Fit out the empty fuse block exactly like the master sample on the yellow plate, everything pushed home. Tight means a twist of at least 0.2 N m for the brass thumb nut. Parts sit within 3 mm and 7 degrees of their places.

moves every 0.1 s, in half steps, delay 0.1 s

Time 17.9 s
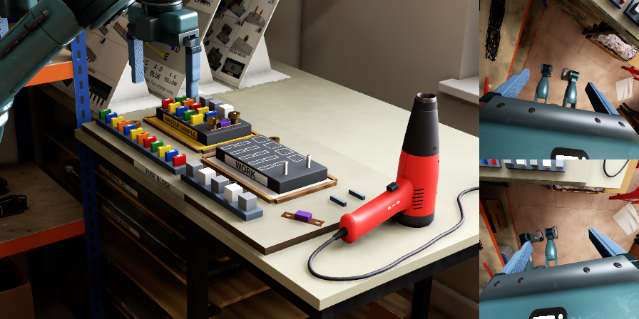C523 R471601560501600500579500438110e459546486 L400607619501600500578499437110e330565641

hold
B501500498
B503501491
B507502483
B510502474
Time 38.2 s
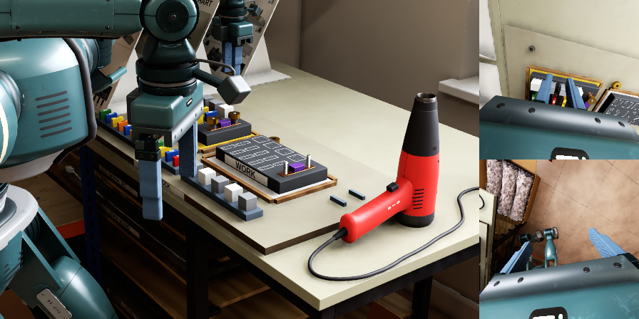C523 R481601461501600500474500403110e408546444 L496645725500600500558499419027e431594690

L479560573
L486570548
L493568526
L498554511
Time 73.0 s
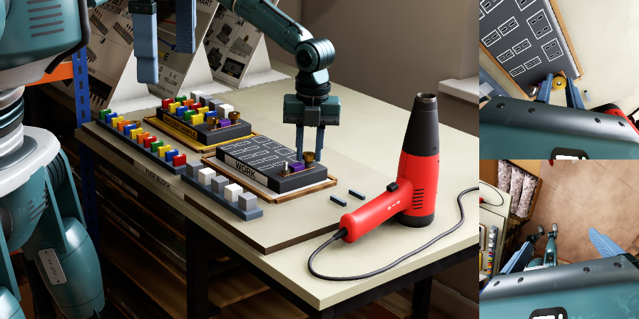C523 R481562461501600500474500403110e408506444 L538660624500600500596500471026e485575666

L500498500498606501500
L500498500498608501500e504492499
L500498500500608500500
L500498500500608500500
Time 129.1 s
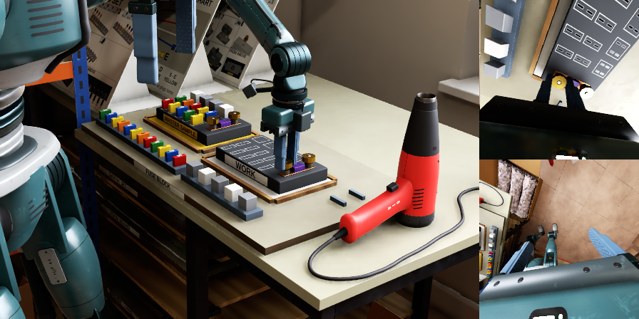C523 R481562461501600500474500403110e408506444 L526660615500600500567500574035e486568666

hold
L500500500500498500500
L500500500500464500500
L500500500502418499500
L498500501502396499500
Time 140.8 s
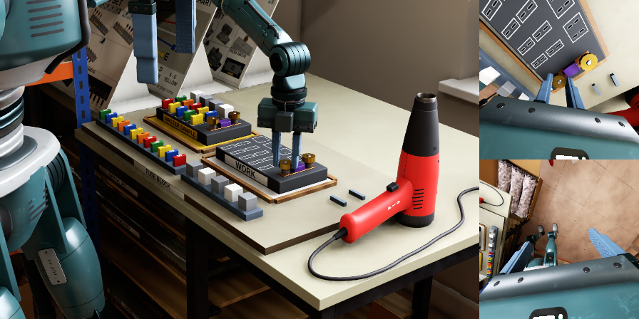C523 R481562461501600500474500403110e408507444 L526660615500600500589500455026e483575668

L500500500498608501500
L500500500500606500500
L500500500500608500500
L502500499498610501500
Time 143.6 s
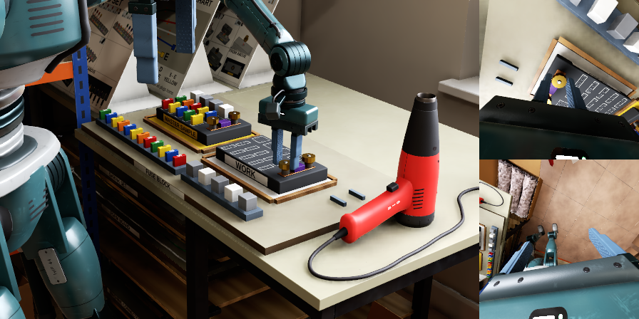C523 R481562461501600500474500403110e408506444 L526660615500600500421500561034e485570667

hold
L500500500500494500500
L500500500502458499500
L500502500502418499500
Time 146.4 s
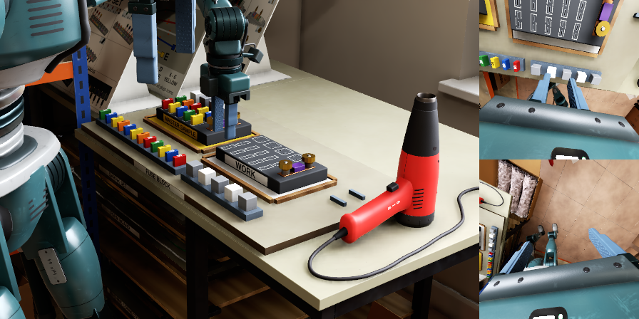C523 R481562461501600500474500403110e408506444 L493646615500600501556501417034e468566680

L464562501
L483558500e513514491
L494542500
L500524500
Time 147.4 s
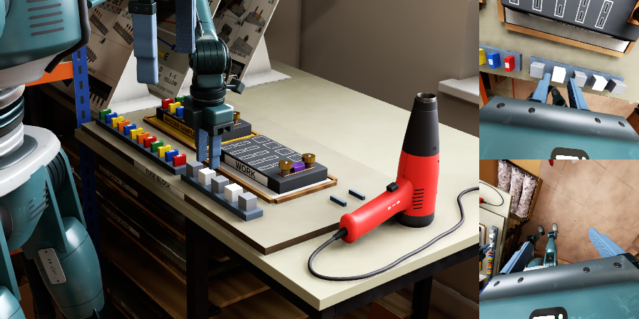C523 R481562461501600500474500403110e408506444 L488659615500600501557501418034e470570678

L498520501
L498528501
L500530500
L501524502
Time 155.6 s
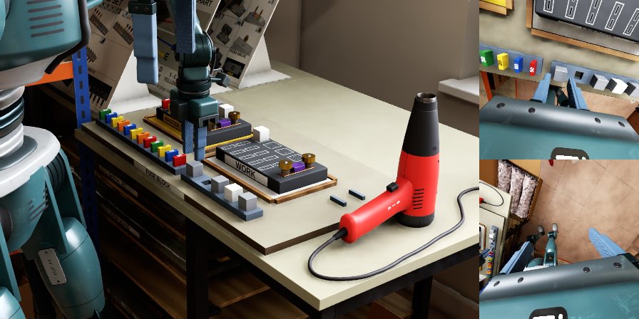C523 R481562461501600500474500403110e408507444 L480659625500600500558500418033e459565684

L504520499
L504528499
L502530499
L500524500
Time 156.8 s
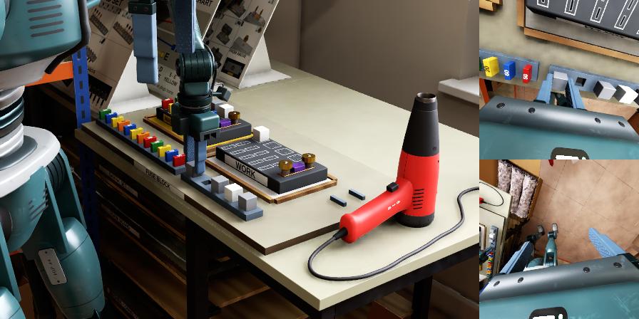C523 R481562461501600500474500403110e408507444 L481666625500600500558500418025e462569683

hold
L501486502
L503468501
L510440505
L523422515
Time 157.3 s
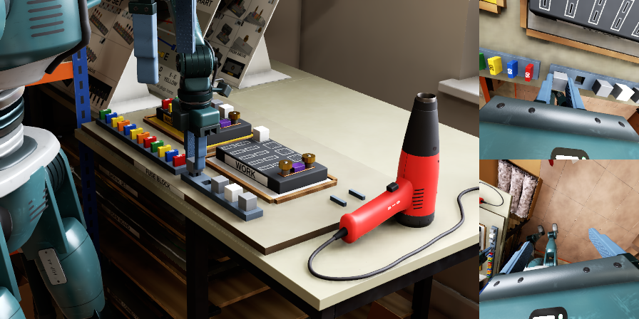C523 R481562461501600500474500403110e408507444 L481661625500600500557500418025e459565684

L542426531
L564442544
L579466555
L588486560
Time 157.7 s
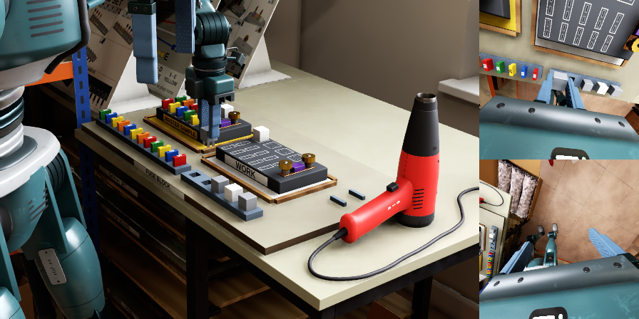C523 R481562461501600500474500403110e408507444 L490648631500600500557500418025e454559687

L588498560
L588502560
L584510557
L576520552
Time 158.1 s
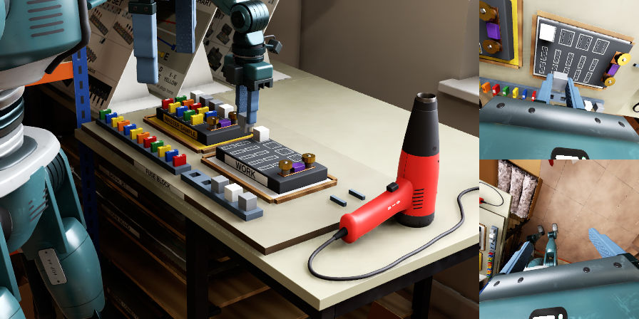C523 R481562461501600500474500403110e408507444 L512646646500600500557500418025e458561685

L553536537
L527548520502500499500
L510542509
L501526504
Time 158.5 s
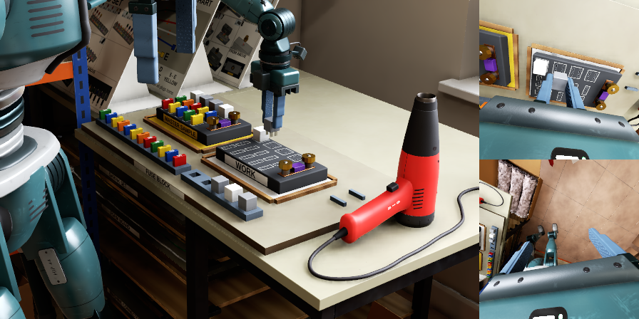C523 R481562461501600500474500403110e408507444 L521653653500600500558500418025e463565683

L500512500
hold
hold
hold
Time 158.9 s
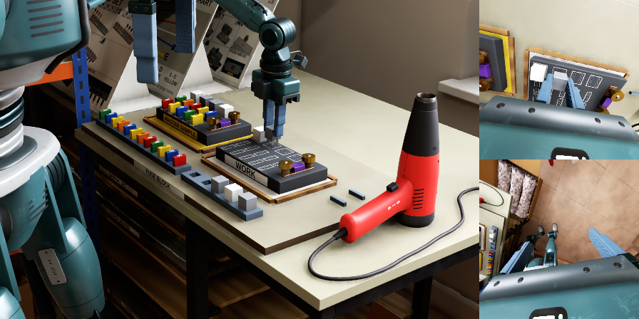C523 R481562461501600500474500403110e408507444 L522657653500600500557500418025e464566682

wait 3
L500502500
L500506500
L498510501
L498510501
L500510500
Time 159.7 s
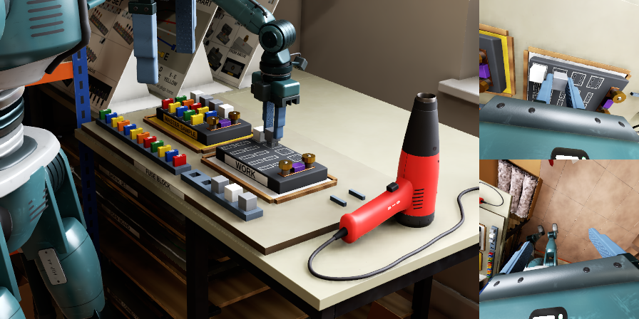C523 R481562461501600500474500403110e408507444 L522658653500600500557500418025e464566682

L500512500
L500514500
L500516500
L500518500
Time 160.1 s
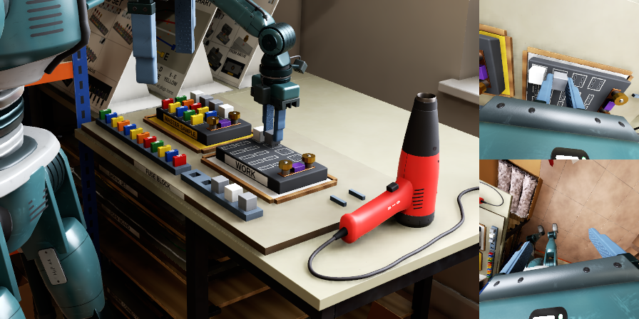C523 R481562461501600500474500403110e408506444 L522660653500600501558500418025e465567682

L500520500
L500522500
hold
L500512500
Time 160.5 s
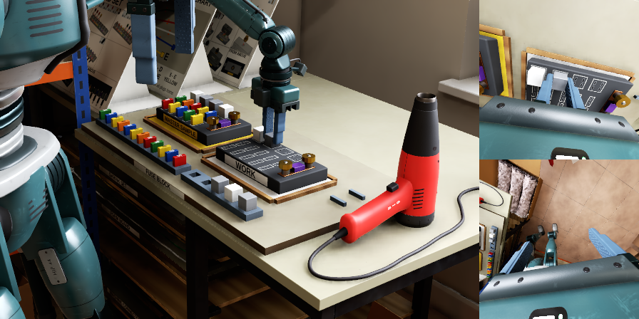C523 R481562461501600500474500403110e408507444 L522661654500600501558500418025e465568681

L500506500
L500504500
L500500500
hold
hold
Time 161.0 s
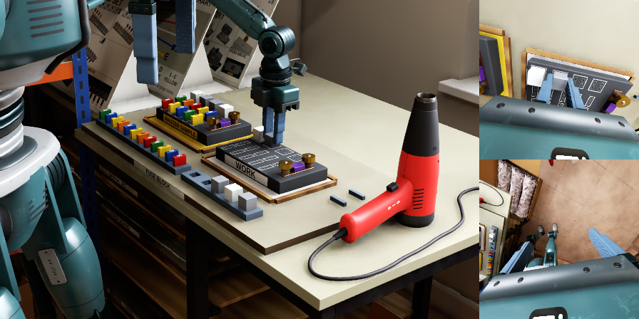C523 R481562461501600500474500403110e408507444 L522661654500600500558500418025e465568682

L500500500500500500510
L500500500500500500505
hold
hold
L500492500
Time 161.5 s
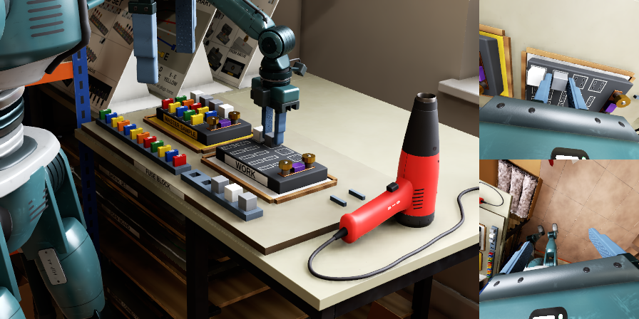C523 R481562461501600500474500403110e408507444 L522661654500600500558500418030e465568682

L500478500
L499454498
L497426493
L486418475500500500503
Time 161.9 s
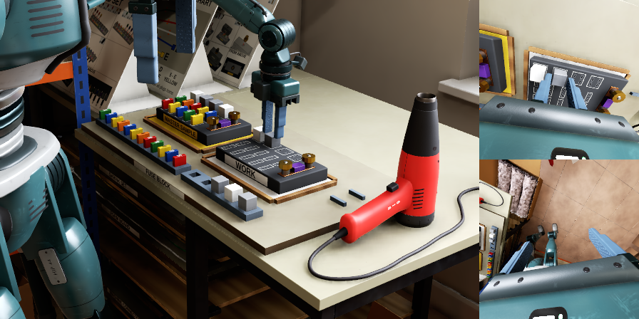C523 R481562461501600500474500403110e408507444 L522656653500600500558500418030e463566683

L472430449
L459454428
L450480416
L446496409
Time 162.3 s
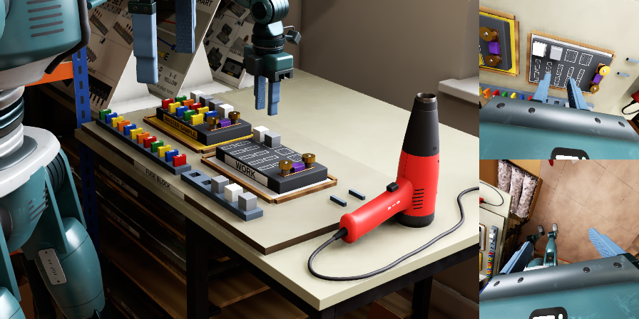C523 R481562461501600500474500403110e408507444 L516641643501600500558500418033e459561685

L446500409
L445502408e538518481
L447508407e546520476
L453524417e550532468
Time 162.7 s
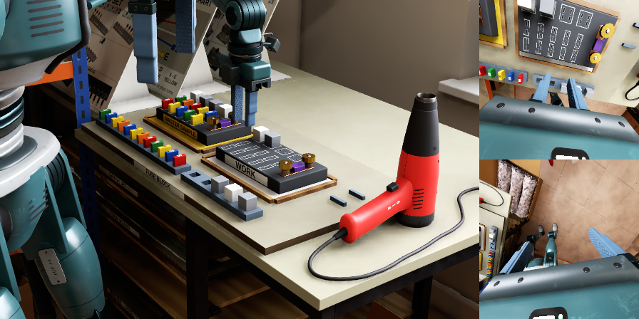C523 R481562461501600500474500403110e408506444 L504641623500600500558500418033e464565682

L458550430
L468566450
L483566472
L494552490500500500500
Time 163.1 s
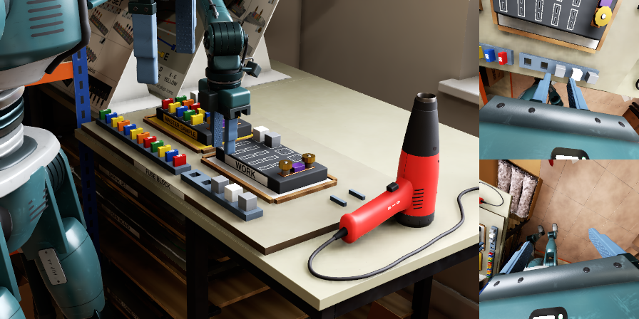C523 R481562461501600500474500403110e408506444 L495650607500600500558500418033e474573675

L497536497
L498520501
L500506500
hold
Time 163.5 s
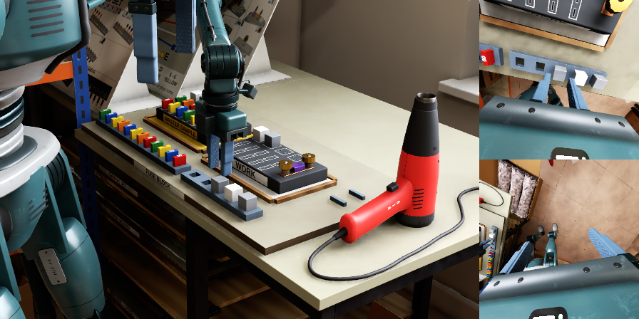C523 R481562461501600500474500403110e408506444 L494659606500600500558500418033e476577673

hold
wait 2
L500510500
L500520500
L500528500
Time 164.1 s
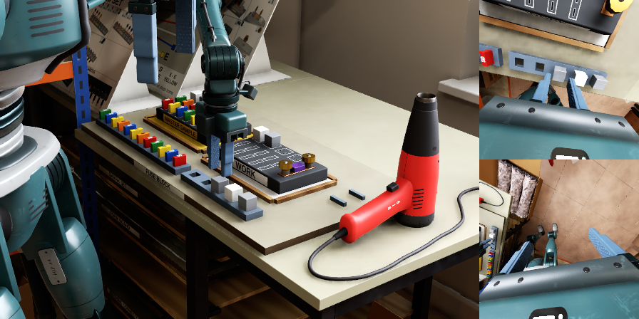C523 R481562461501600500474500403110e408507444 L494660606500600500558500418033e476578672

L502530499
L500524500
L500514500
L500508500
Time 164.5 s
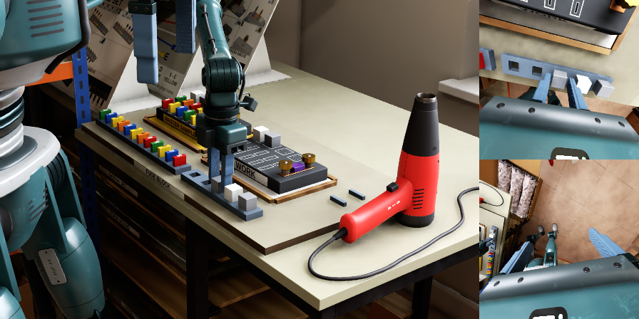C523 R481562461501600500474500403110e408507444 L494666606500600500558500418033e477580671

hold
hold
L501498502500500500467
hold
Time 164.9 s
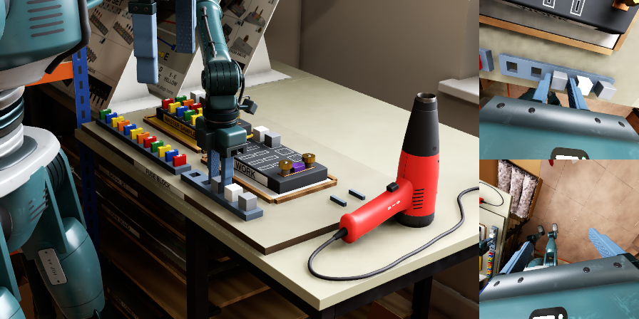C523 R481562461501600500474500403110e408507444 L494666606500600500558500418033e477581671

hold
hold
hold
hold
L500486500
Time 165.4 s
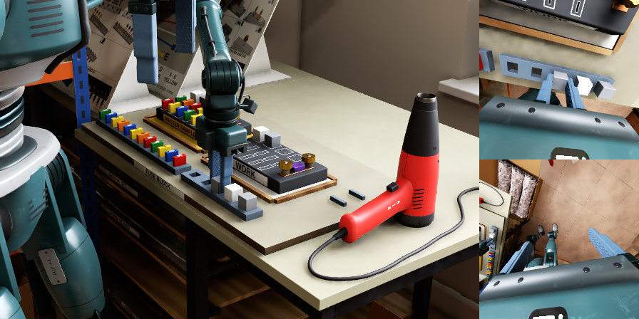C523 R481562461501600500474500403110e408507444 L494666606500600500558500418025e477581671

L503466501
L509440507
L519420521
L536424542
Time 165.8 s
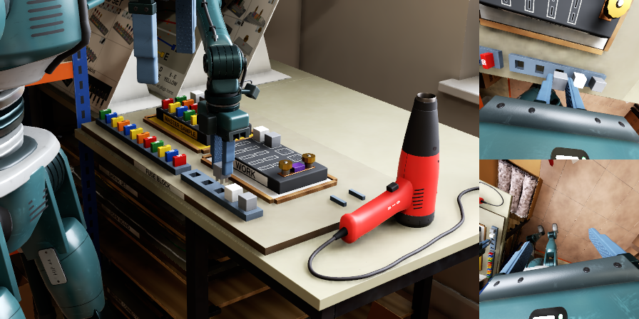C523 R481562461501600500474500403110e408507444 L495657607500600500558500418025e475577673

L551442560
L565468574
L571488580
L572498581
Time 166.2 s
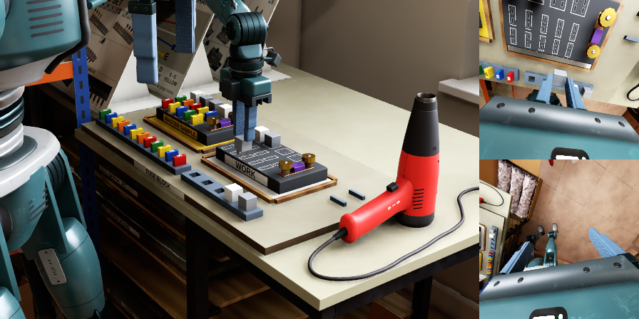C523 R481562461501600500474500403110e408507444 L509646624500600500558500418025e468567680

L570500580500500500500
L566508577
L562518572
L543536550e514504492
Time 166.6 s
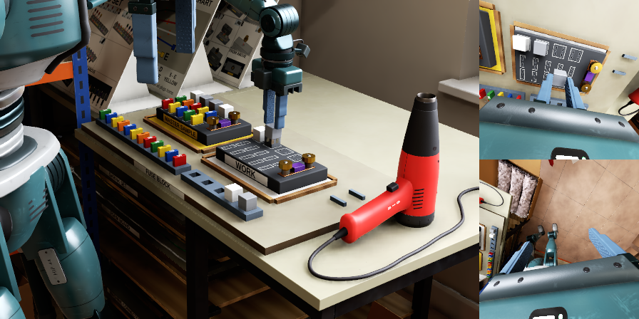C523 R481562461501600500474500403110e408507444 L524647641499600500558500418025e467567680

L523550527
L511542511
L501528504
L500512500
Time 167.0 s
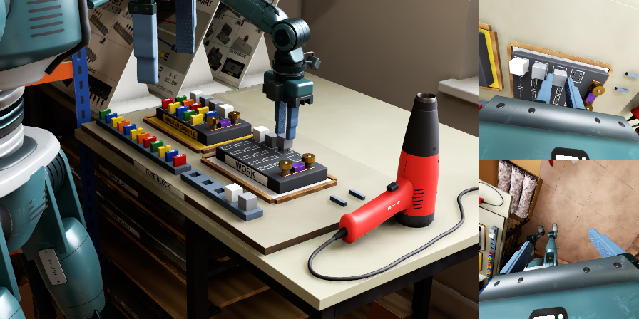C523 R481562461501600500474500403110e408507444 L528656645500600500558500418025e470569679

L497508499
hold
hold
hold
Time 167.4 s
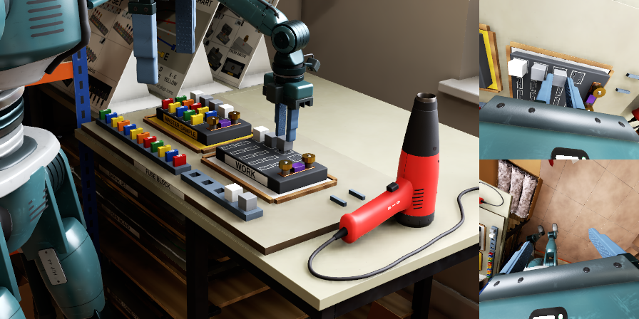C523 R481562461501600500474500403110e408507444 L528656645500600500558500418025e470569679

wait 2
L497506499
L497510497
L496514495
L494518496
L494520496
L494522496
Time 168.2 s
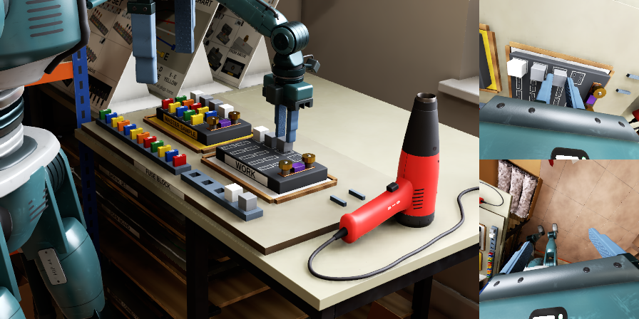C523 R481562461501600500474500403110e408506444 L528657645501600501558500418025e470569678

L495524498
L494522496
L494526496
L494528496
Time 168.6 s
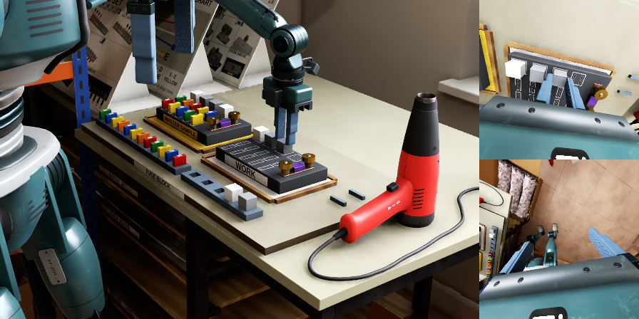C523 R481562461501600500474500403110e408507444 L528658645501600501558500419025e471570678

L494532496
L496536495
L496538495
L496538495
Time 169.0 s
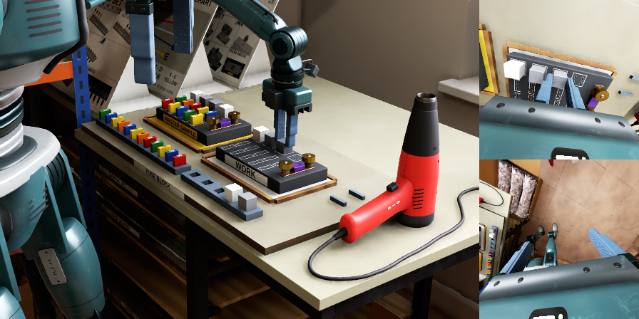C523 R481562461501600500474500403110e408507444 L528660645501600501558500418026e471571678

L494536496
hold
L496526495
L496520495
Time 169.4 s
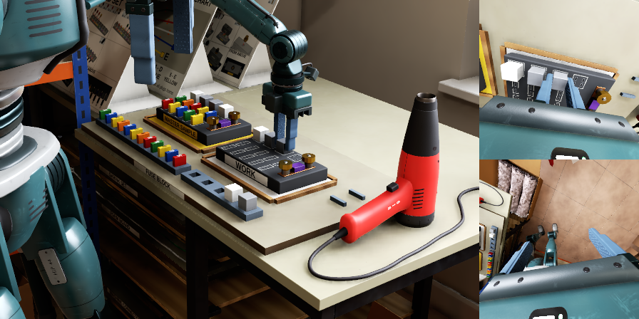C523 R481562461501600500474500403110e408507444 L528661645501600501558500419025e471571677

L496516495
L496514495
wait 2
L502502499500500500500
hold
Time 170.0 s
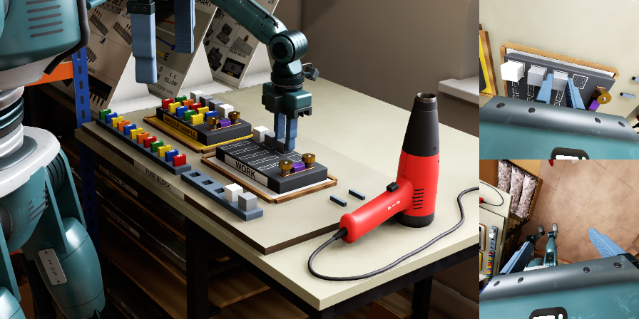C523 R481562461501600500474500403110e408507444 L528661645501600501558500419025e471571678

hold
hold
L500500500
hold
hold
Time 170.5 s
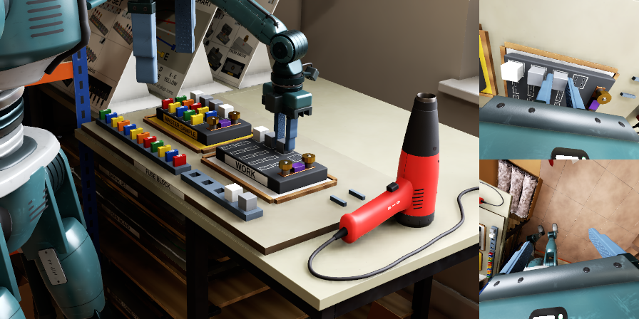C523 R481562461501600500474500403110e408507444 L528661645501600501558500418025e471571678

hold
L500500500500500500510
L500500500500500500505
hold
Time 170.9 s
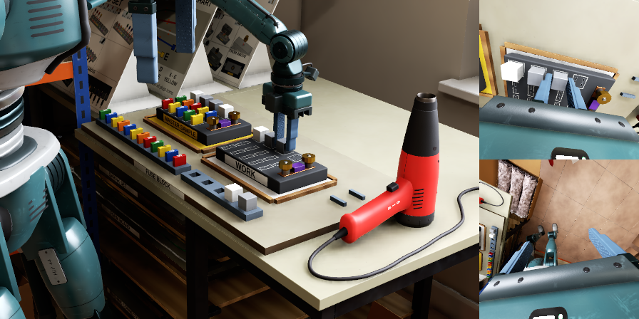C523 R481562461501600500474500403110e408507444 L528661645501600501558500418033e471571678

L497496499499500503500
L496486495
L498460494
L498430494
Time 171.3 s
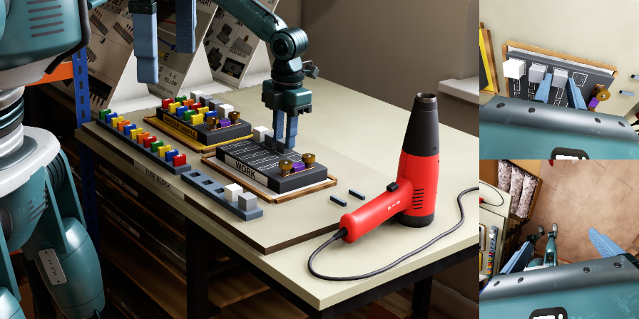C523 R481562461501600500474500403110e408507444 L527657644500600500558500418030e470569678

L491416482
L480416465500500500503
L468434444
L459456428
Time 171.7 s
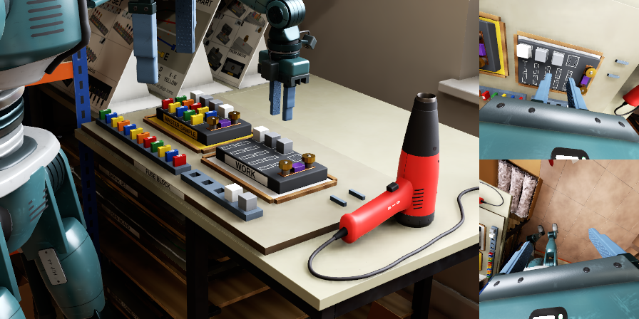C523 R481562461501600500474500403110e408507444 L524641639501600500558500418033e467565681

L455478417
L453492413
L451502412
L451506412
